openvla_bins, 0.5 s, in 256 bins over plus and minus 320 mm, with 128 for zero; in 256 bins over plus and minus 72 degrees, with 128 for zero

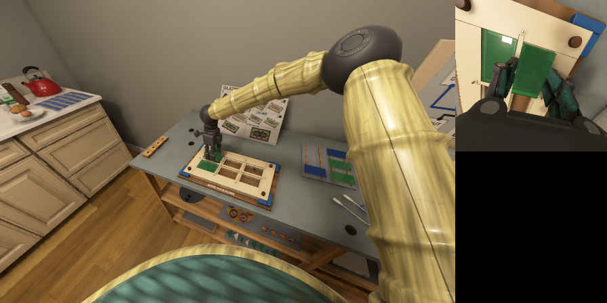R -75 11 805, 0 73 68, 38 -63 67, 57. Base. Camera 617, 0 -73 -68

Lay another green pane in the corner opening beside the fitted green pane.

127 129 129 128 128 128 103 128 128 128
